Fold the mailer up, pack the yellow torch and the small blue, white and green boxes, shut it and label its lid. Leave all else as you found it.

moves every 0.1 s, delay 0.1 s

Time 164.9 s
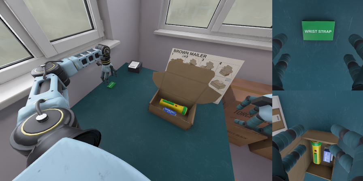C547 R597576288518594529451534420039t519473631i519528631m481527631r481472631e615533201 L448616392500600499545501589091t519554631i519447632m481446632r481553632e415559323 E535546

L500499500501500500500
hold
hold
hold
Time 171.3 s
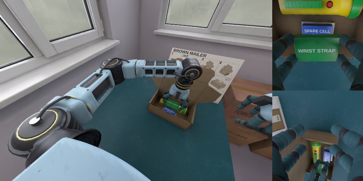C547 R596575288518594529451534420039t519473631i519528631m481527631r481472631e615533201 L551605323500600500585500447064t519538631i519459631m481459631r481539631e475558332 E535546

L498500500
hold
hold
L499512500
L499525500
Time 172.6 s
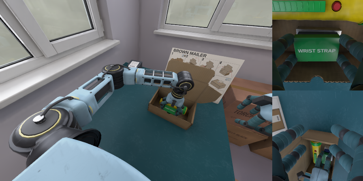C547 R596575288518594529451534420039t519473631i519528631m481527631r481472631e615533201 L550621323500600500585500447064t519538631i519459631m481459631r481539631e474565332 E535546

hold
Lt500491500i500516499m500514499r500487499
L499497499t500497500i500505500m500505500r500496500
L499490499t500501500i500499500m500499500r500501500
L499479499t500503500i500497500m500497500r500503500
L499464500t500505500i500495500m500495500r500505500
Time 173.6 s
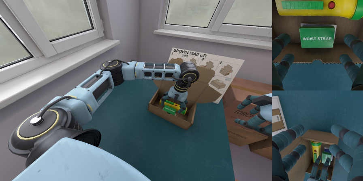C547 R596575288518594529451534420039t519473631i519528631m481527631r481472631e615533201 L550607323501600500585499447082t519548631i519451631m481451631r481548632e474559332 E535546

hold
L499499500500500500500t500499500
hold
R494490510 L490491505499494499500t500488500i500511500m500511500r500489500
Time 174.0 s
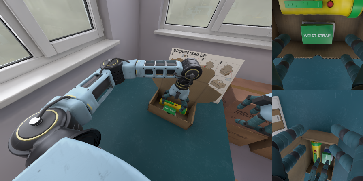C547 R596575288518594529451534420039t519473631i519528631m481527631r481472631e615533201 L550606323500600500585500447081t519548631i519452631m481451631r481548632e475559332 E535546

R487475529501500499500 L475476515497483497500t500488500
R478460547502500498500 L460463526494472495500t500488500i500511500m500511500r500490500
R472450558503500498500 L448456534492465494500t500488500i500511500m500511500r500489500
R469449562503501498500e468470561 L442453536491461494500t500488500i500512500m500512500r500489500
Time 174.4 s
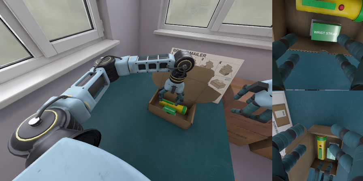C547 R593568297518594530451535420039t519473631i519528631m481527631r481472631e612529209 L543598328504600497593495464057t519535631i519463631m481462632r481538632e467557334 E535546

R470450564504501498500e461472561 L441452537491460494500t500495500i500512500m500512500r500488500
R469459567e454477562 L441452536491459494500t500495500i500506500m500506500r500494500
R467470571504500498500 L441453537491459494500t500499500m500502499r500497499
R465481575504500498500 L445455537490459494500t500494499i500506498m500506498r500493498
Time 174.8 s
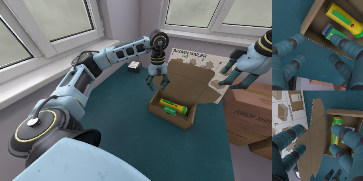C547 R584553318520593532451537421039t519473631i519528631m481527631r481472631e602521228 L525584340514599491599486507036t519526631i519474632m481473632r481527632e448554335 E535546

R465487578505500497500 L452457537490459494500t500499500i500502500m500502500r500498500
R471491565 L473467537490459494500t500495499i500508498m500508498r500492498
R481495541 L503479537491459494500t500501500i500500501m500500501r500501500
L532492538491459494500i500499500
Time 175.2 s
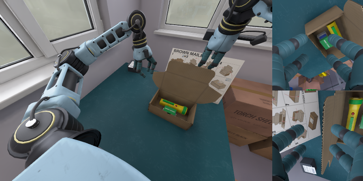C547 R574549341522592534451540422039t519473631i519528631m481528631r481472631e582520249 L513572352526596489584483551027t519522631i519479630m481478630r481521630e434551332 E535546

L554501538492459494500r500503501
R502499500 L554505532494466494500m500499500
L537505520497478496500
hold
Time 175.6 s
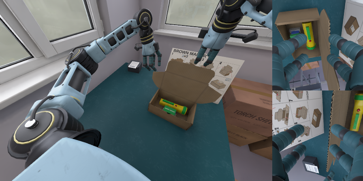C547 R573549344522591535452542423039t519473631i519528631m481528631r481472631e575521253 L527571364535593493555485582031t519524631i519477631m481477631r481524631e444550334 E535546

hold
hold
hold
hold
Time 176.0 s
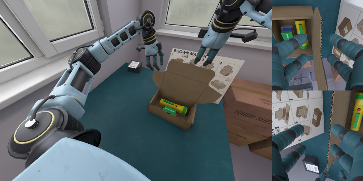C547 R573548344523591536452542423039t519473631i519528631m481528631r481472631e576521253 L529572365537593495550485585031t519524631i519476631m481477631r481524631e447550335 E535546

L501500499500500500500
R500500498
R499500497
R500500497
hold
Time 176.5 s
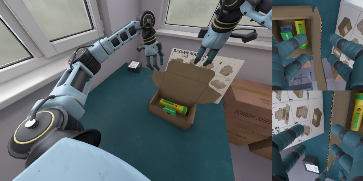C547 R573549344523591536452542423039t519473631i519528631m481528631r481472631e576521253 L529572366537593495550485585031t519524631i519476631m481477631r481524631e447551335 E535546

hold
hold
E498499
E482493
E452482
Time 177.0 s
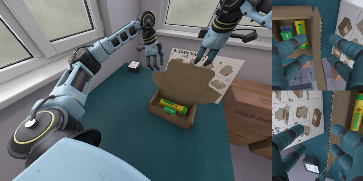C547 R573549344523591536452542423039t519473631i519528631m481528631r481472631e576521252 L529572366537593495550485585031t519524631i519476631m481477631r481524631e447551334 E535546

E421471
E401464
E403465
E428474
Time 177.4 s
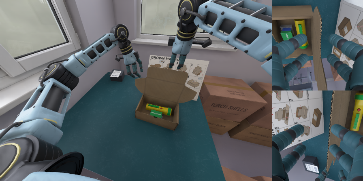C540 R534551360510591541478542412039t519473631i519528631m481528631r481472631e565524274 L486574367537593507521485597031t519524631i519476631m481477631r481524631e417553312 E517539

hold
hold
hold
hold
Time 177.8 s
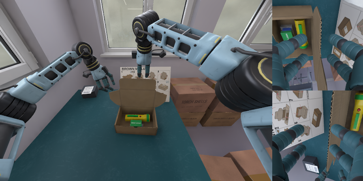C536 R508553364502591542495542409039t519473631i519528631m481528631r481472631e555525285 L460576362535593513502485599031t519524631i519476631m481477631r481524631e403554295 E506535

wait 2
R501502498t500502500i500499500m500499500r500501500
R501512494498501500500t500505500i500495500m500495500r500505500
R502523491496501500500t500505500
R502531491495501500500t500505500i500495500m500495500r500505500
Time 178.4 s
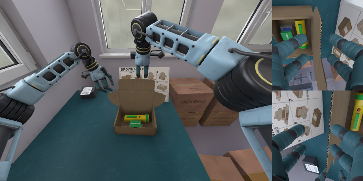C536 R508554363503591541495541409033t519476631i519525631m481525631r481475631e556526286 L459576362535593514502485599031t519524631i519476631m481477631r481524631e402555294 E506535

R502532494495501501500t500505500i500495500m500495500r500505500
R501526496496500501500t500505500i500495500m500495500r500505500
R501518498t500505500i500495500m500495500r500505500
R501509498t500505500i500495500m500495500r500505500
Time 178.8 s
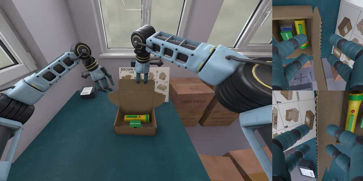C536 R508563362503593537494537407023t519481631i519520631m481520631r481480631e559528287 L459576362535593514502485599031t519524631i519476631m481477631r481524631e402555294 E506535

R501504498499500500500t500505500i500495500m500495500r500505500
Rt500506500i500495500m500495500r500505500
R501500499t500506500i500495500m500495500r500505500
Rt500506500i500495500m500495500r500505500
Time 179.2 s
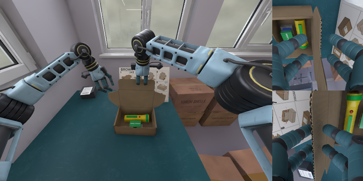C536 R508566361502593536494536407011t519487631i519515631m481514631r481485631e559529288 L459576362535593514502485599031t519524631i519476631m481477631r481524631e402555294 E506535

Rt500506500i500495500m500495500r500505500
Rt500505500i500495500m500495500r500505500
R501499497501500500500t500501499i500499500m500500499r500505500
R501500491505500500500t500503498i500498499m500498499r500501499
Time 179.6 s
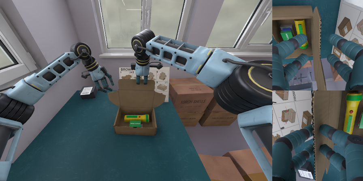C536 R508566362502593536494536407001t519493632i519510632m481510632r481492631e559529288 L459576362535593514502485599031t519524631i519476631m481477631r481524631e402555294 E506535

R501502483509500499500t500509496i500489495m500488495r500510495
R500504476516500499500t500515493i500479490m500479490r500518490
R500507472521500499500t500518490i500475485m500474485r500523486
R500512472526500499500t500518490i500476486m500476486
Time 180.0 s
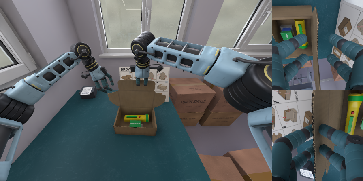C536 R508566358503590543495544410000t519494631i519508631m481509631r481493630e565527286 L459576362535593514502485599031t519524631i519476631m481477631r481524631e402555294 E506535

R500518474528500499500i500477487m500477487r500522487
R500525478529500498500
R500533483527500498500i500478488
R501539490524500499500
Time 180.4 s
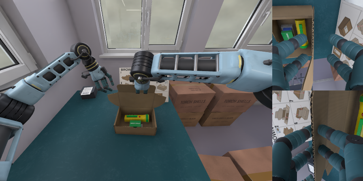C536 R507569351505572569496569428000t519493631i519506630m481507630r481493630e574523283 L459576362535593514502485599031t519524631i519476631m481477631r481524631e403555296 E506535

R501542496520500499500
R501535500516500500500i500477486m500477486e489508508
R501527500513500500500
R501516500t500516492r500520489
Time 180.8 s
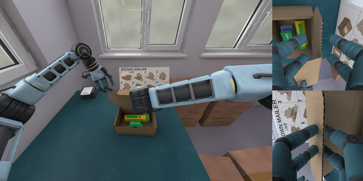C536 R507580348506553585497585447000t519495630i519508631m481508631r481495629e573524283 L459576362535593513502485599031t519524631i519476631m481477631r481524631e403555295 E506535

R501510500
hold
hold
hold
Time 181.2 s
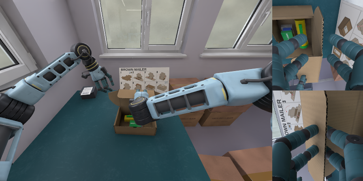C536 R507583349506545589497589455000t519495630i519509631m481509631r481495629e571525285 L459576362535593514502485599031t519524631i519476631m481477631r481524631e403555295 E506535

Rt500515493i500474484m500474484r500519490
R501500496496500500500t500508497i500486493m500486493r500510496
R500492488492500501500t500501500i500501500m500501500r500501500
R500481480488500501500t500498500i500502500m500502500r500498500
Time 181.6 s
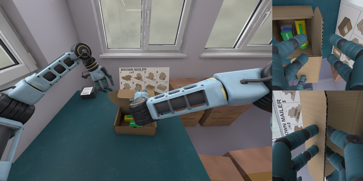C536 R507582348506546589497589454000t519494630i519510632m481509632r481494629e571525284 L459576362535593514502485599031t519524631i519476631m481477631r481524631e403555295 E506535

R499471474485500501500t500496500i500503500m500503500r500496500
R506467474482499502500t500488500i500509499m500509499r500488500
R518468477480498504500t500481500i500513499m500513499r500481501
R535474483479497506500t500485500i500510499m500510499
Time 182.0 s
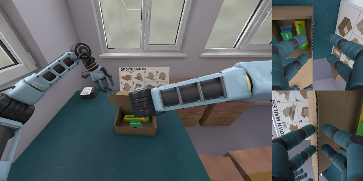C536 R507575340505559580496580441014t519486630i519516632m481516632r481487630e575521280 L459576362535593514502485599031t519524631i519476631m481477631r481524631e403555295 E506535

R553480489478497509500t500493501r500491501e562510474
R563487496477496511500t500500501m500502500r500499501e566519471
R566491502476495512500
R559498515475495513500t500501500
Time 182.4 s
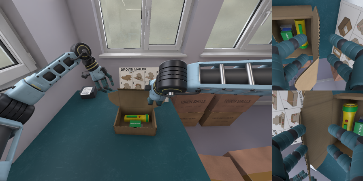C536 R525569336494579562491561421031t519476631i519524631m481524631r481476631e598524270 L459576362535593514502485599031t519524631i519476631m481477631r481524631e402555295 E506535

R547506531472494515500
R535514548470494516500
R526520560468493517500
R517519553473494515500
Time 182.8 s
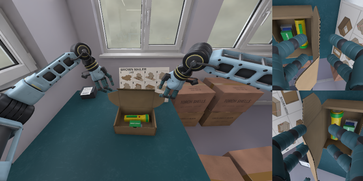C536 R537572346479591537490535407031t519476631i519524631m481524631r481477631e603532271 L459576362535593514502485599031t519524631i519476631m481477631r481524631e402555295 E506535

R510513534
R504506514493499505500
hold
R500499499
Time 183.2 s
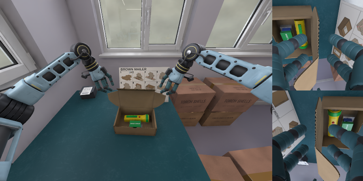C536 R540576356467593517491515402031t519476631i519524631m481524631r481477631e595538280 L459576361535593514502485599031t519524631i519476631m481477631r481524631e402555294 E506535

hold
hold
R500513503497502500500t500505500i500495500m500495500r500506500 L501512503497500500500t500496500i500504500m500505500r500495500
R500525506494503501500 L501524506495500500500
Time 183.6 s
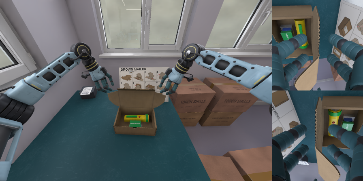C536 R540576357467593517490515402031t519476631i519524631m481524631r481477631e594538281 L459576362535593514502485599031t519524631i519476631m481477631r481524631e402555294 E506535

R500535507492504501500t500505500m500495500r500506500 L501535508494500500500t500496500i500504500m500505500r500495500
R500538507494503501500t500505500i500496500m500495500r500506500 L501538507495500500500t500496500i500504500m500505500r500495500
R500538503t500505500i500496500m500495500r500506500 L501538504t500496500i500504500m500505500r500495500
R501536500499501500500t500505500i500496500m500495500r500506500 L500536500t500496500i500504500m500505500r500495500
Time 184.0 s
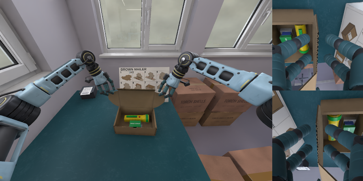C536 R540588359467594511487507401017t519484631i519517631m481517631r481485631e592543284 L460588364535593507502491600019t519517631i519482631m481484631r481517631e404559296 E506535

R501532498t500505500i500496500m500495500r500506500 L500532499t500496500i500504500m500505500r500495500
R501527498t500505500i500496500m500495500r500506500 L500527499t500496500i500504500m500505500r500495500
R500518499t500505500i500496500m500495500r500506500 L500518499t500496500i500504500m500505500r500495500
Rt500505500i500496500m500495500r500506500 Lt500496500i500504500m500505500r500495500
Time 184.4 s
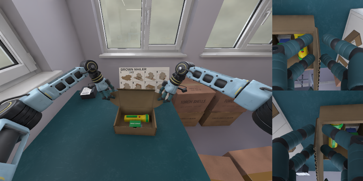C536 R540597359467594511486507401008t519490631i519513631m481512631r481491631e592547284 L460597364535593507502492600011t519513631i519486631m481489631r481512631e403562295 E506535

Rt500505500i500496500m500495500r500502500 Lt500496500i500504500m500505500r500495500
Rt500501500i500496500m500501500r500500499 Lt500496500i500504500m500499500r500495500
Ri500496500m500500499 Lt500496501i500504501r500499500
Rt500503498i500498499m500496498r500505498 Lt500496500i500504500
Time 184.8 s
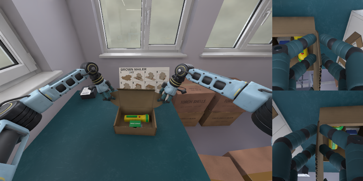C536 R540598359467594511486507401001t519492632i519509631m481510631r481492631e593548284 L460598364535593507502491600001t519508631i519491631m481490632r481507632e403563295 E506535

R500500498499501500500t500508497i500493497m500489496r500511496 L501500499499498500500t500499499i500502499m500505498r500496498e502496502
R500499497499503500500t500511495i500488494m500484493r500516493 L501499497499496500500t500496497i500509496m500511496r500489496
R500498495498509501500t500512495i500485493m500483492r500517492e501495499 L501498495498491500500t500492495i500514492m500516493r500484492
R499498492497514501500m500483492 L501498492497486500500t500490495i500515492m500517492r500484492
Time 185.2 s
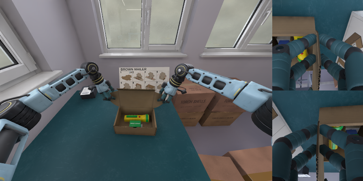C536 R540598359467594511483506402000t519495631i519509631m481509631r481495631e593547284 L460598364534594508498493600000t519507630i519492631m481491631r481506631e402562295 E506535

R498498489495521502500 L501497488495479499500
R496498486494526503500 L502498485493473498500t500491496
R494499484492532504500 L504499483491468497500i500513493m500516493
R492500483492535506500 L507500482490464496500
